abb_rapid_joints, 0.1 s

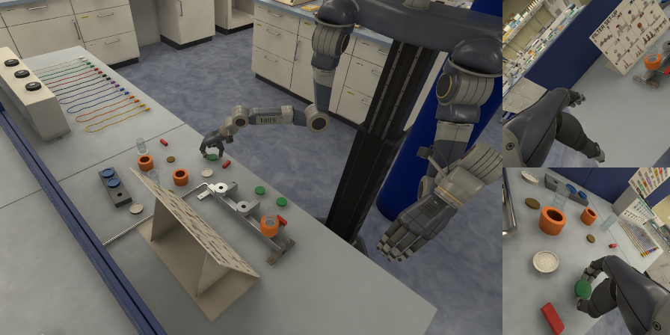R joints -11 4 54 84 -9 -49 10, 392 -476 18, 0 0 -100, 64 -77 0, 35, tips 15 21 124, 24 71 125, 6 71 125, -10 40 60, -21 40 54. L joints 42 29 -17 115 33 -108 -21, 443 299 293, 0 0 -100, -96 28 0, 96, tips 15 12 123, 21 -106 124, 4 -106 125, -13 -107 122, -28 -104 102. Torso joints 765. Base. Camera 1007 328 895, -54 -50 -68, -71 70 4
T_ROB_R: MoveAbsJ [-10.8,4.0,53.8,83.7,-9.3,-49.3,9.9], vmax, fine, tool0;
T_ROB_R: g_MoveTo 34.9;
T_ROB_R: Set_thumb [15.0,21.2,124.0];
T_ROB_R: Set_index [23.5,71.0,125.2];
T_ROB_R: Set_middle [6.3,71.3,125.3];
T_ROB_R: Set_ring [-9.6,39.7,59.5];
T_ROB_R: Set_little [-21.3,39.8,54.0];
T_ROB_L: MoveAbsJ [42.3,28.7,-17.3,114.7,33.2,-108.1,-20.5], vmax, fine, tool0;
T_ROB_L: g_MoveTo 96.0;
T_ROB_L: Set_thumb [15.0,12.0,123.1];
T_ROB_L: Set_index [21.1,-105.7,124.2];
T_ROB_L: Set_middle [4.0,-106.2,125.3];
T_ROB_L: Set_ring [-12.5,-106.9,121.6];
T_ROB_L: Set_little [-28.1,-104.4,102.2];
Set_torso [765.4];
Set_base [0.0,0.0,0.0];

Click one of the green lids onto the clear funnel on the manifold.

T_ROB_R: MoveAbsJ [-10.9,3.9,53.7,84.3,-9.3,-49.8,10.0], vmax, fine, tool0;
T_ROB_R: g_MoveTo 20.2;
T_ROB_R: Set_thumb [16.0,32.3,122.0];
T_ROB_R: Set_index [22.7,65.2,124.1];
T_ROB_R: Set_middle [6.2,65.7,123.9];
T_ROB_R: Set_ring [-9.6,40.7,57.5];
T_ROB_R: Set_little [-21.3,40.8,52.0];
Set_base [-0.1,0.0,0.0];
